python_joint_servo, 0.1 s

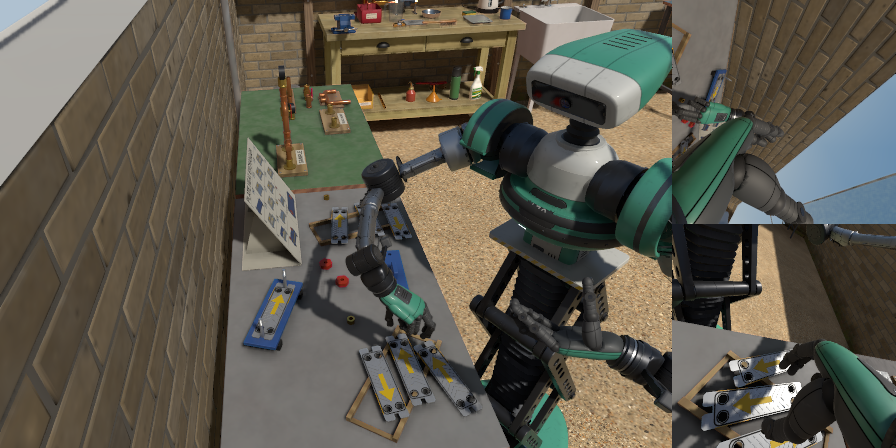R joints 59 37 -67 89 101 -85 -75, 404 -88 136, -4 -5 -100, -52 85 -2, 66, tips 15 7 124, 24 87 125, 7 87 126, -10 40 66, -21 39 60. L joints -9 32 20 124 130 -55 92, 394 209 448, 8 -64 77, -62 57 54, 96, tips 15 12 123, 21 -106 124, 4 -106 125, -13 -107 122, -28 -104 102. Torso joints 384. Base. Camera 1022 481 1028, -48 -66 -58, -80 60 -2
right.servo_j([1.031, 0.653, -1.173, 1.551, 1.755, -1.490, -1.315])
right.gripper.move(0.066)
right.move_thumb(0.015, 0.007, 0.124)
right.move_index(0.024, 0.087, 0.125)
right.move_middle(0.007, 0.087, 0.126)
right.move_ring(-0.010, 0.040, 0.066)
right.move_little(-0.021, 0.039, 0.060)
left.servo_j([-0.155, 0.563, 0.346, 2.156, 2.273, -0.965, 1.609])
left.gripper.move(0.096)
left.move_thumb(0.015, 0.012, 0.123)
left.move_index(0.021, -0.106, 0.124)
left.move_middle(0.004, -0.106, 0.125)
left.move_ring(-0.013, -0.107, 0.122)
left.move_little(-0.028, -0.104, 0.102)
torso.move(0.384)
base.move(0.000, 0.000, 0.000)

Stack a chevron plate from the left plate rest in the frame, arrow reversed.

right.servo_j([1.089, 0.523, -1.246, 1.493, 1.762, -1.601, -1.455])
right.move_thumb(0.015, 0.006, 0.124)
right.move_middle(0.007, 0.088, 0.126)
right.move_little(-0.021, 0.039, 0.059)
left.servo_j([-0.154, 0.565, 0.347, 2.157, 2.273, -0.965, 1.610])
